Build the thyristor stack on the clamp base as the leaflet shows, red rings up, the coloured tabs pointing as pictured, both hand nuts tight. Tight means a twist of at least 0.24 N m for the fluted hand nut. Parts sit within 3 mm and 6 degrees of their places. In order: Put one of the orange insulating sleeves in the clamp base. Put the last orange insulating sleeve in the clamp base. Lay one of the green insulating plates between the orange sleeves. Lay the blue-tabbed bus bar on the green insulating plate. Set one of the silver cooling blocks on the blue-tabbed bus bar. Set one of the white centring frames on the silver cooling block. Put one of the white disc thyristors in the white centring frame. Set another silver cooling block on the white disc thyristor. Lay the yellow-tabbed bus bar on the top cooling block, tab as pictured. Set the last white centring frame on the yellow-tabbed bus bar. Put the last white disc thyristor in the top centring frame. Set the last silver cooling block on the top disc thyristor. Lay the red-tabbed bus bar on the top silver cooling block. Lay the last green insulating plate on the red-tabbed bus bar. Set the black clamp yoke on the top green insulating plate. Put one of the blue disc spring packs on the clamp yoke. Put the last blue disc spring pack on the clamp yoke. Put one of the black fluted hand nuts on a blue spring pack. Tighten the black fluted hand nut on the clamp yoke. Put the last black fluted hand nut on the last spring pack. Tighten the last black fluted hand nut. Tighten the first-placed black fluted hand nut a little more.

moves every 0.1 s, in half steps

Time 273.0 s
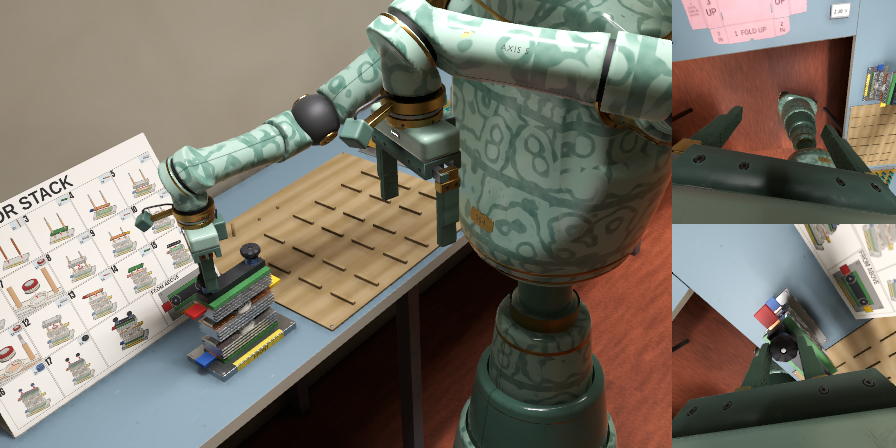C533 R429729558502600501468500595035e479680609 L514642465499600500452499588110e583599445

hold
hold
R498500502500504500515
hold
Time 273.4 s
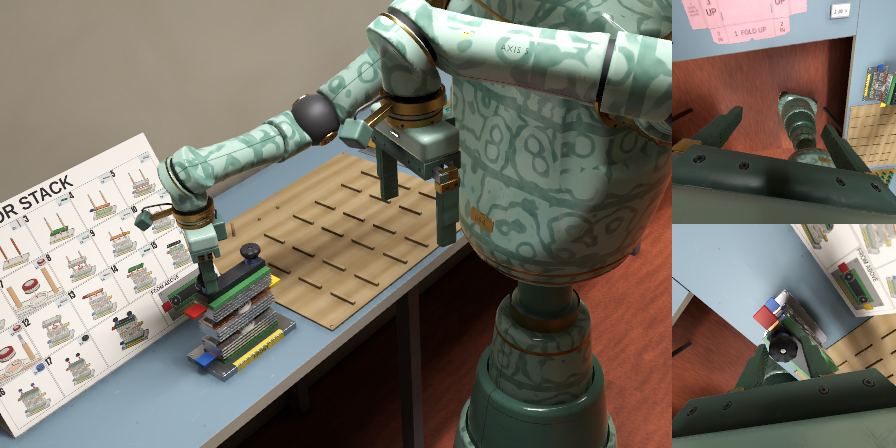C533 R429729558502600501469500595050e479680609 L514642465499600500452499588110e583599445

hold
hold
R502494500
R502472500
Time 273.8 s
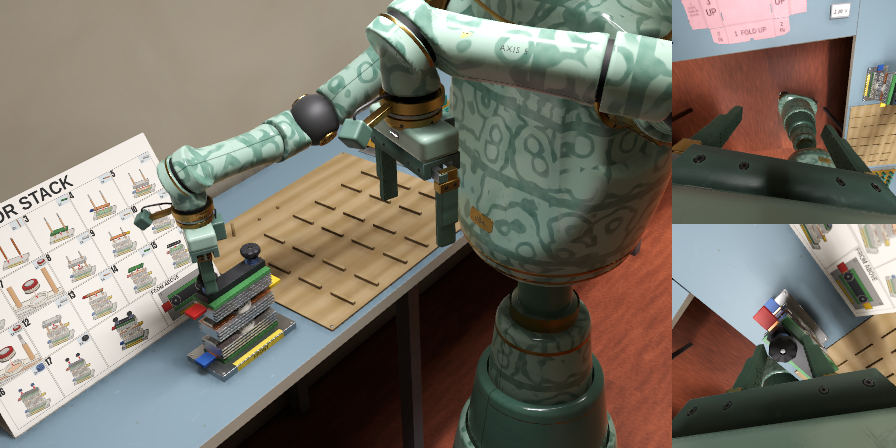C533 R429729558502600501470500595050e478680609 L514642465499600500452499588110e583599445

R504448501500498500503
R523436498500490500500
R549438496500480500507
R581454492500468500500e496502538
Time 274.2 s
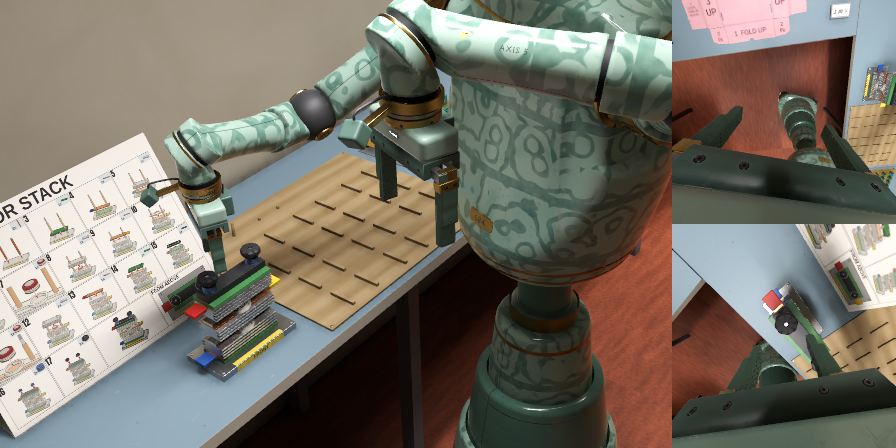C533 R433717557501600501463500593060e477678612 L514642465499600500452499588110e583599445

R603472489502460498506e492494545
R617482490503454496500e488484547
R617484492501454496504e488484534
R601486493501460496500e493490519
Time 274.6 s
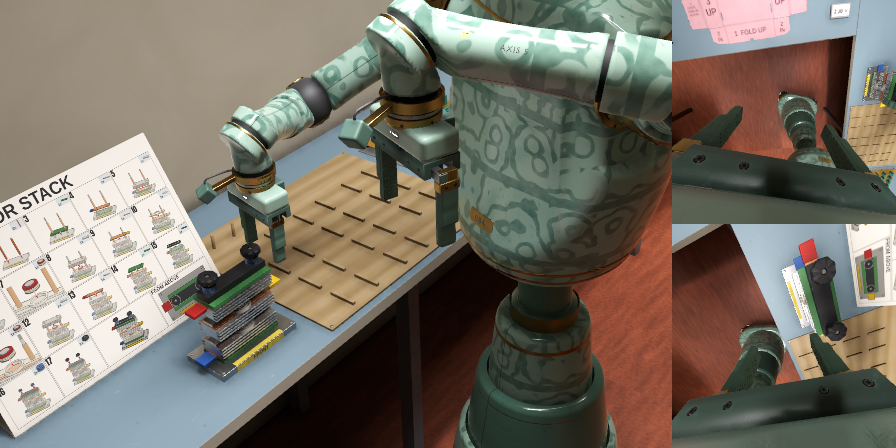C533 R458712555500600501434499575070e475676621 L514642465499600500452499588110e583599445

R576490493501470496500e493488507
R543494495500482498500
R516498499500494498500
R504500501
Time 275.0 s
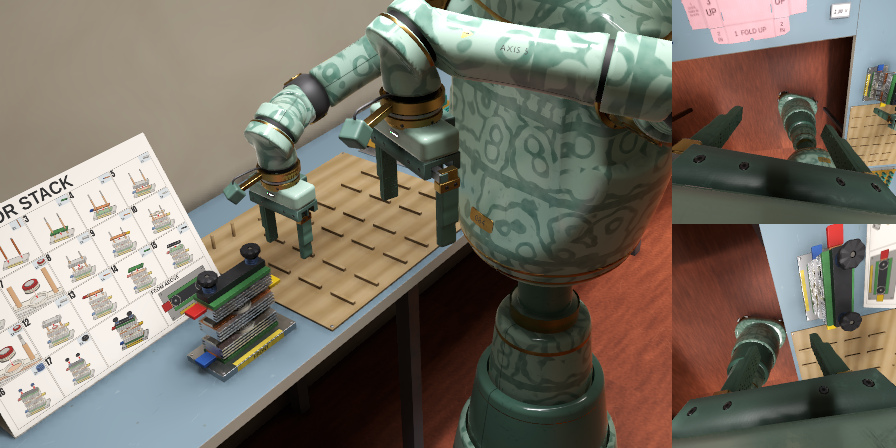C533 R466710554500600502426499567070e475675622 L514642465499600500452499588110e583599445

hold
hold
hold
hold
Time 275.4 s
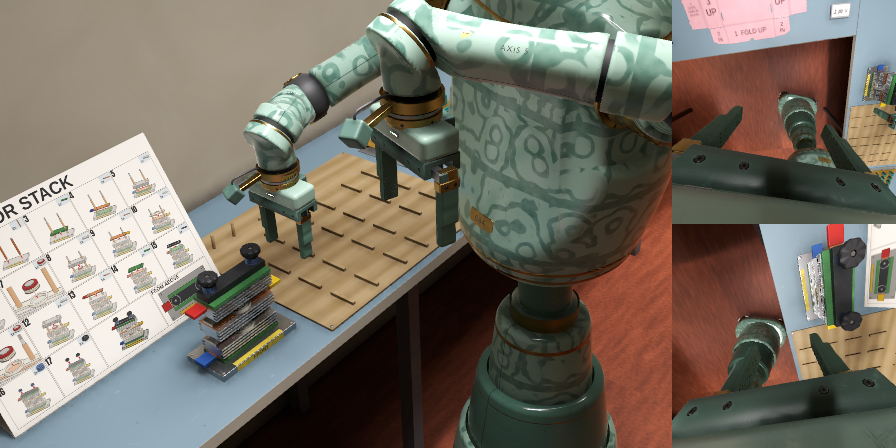C533 R466711554501600502426499567070e474675622 L514642465499600500452499588110e583599445

hold
hold
hold
hold
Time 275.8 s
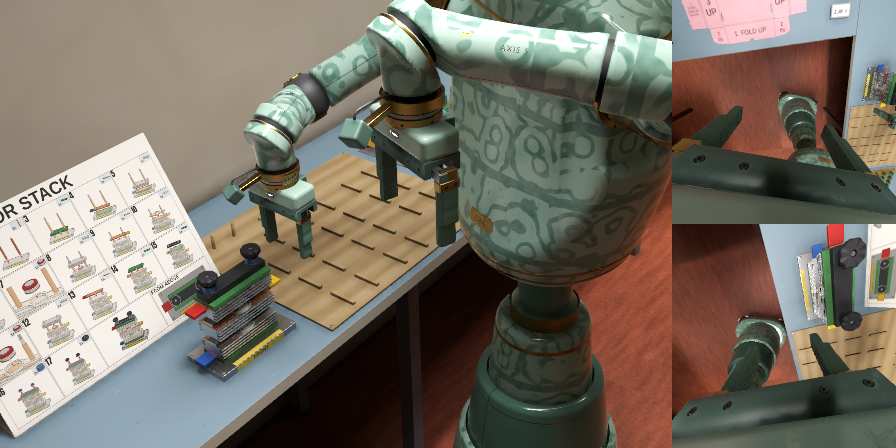C533 R466711554501600502426500567070e474675622 L514642465499600500452499588110e583599445

done
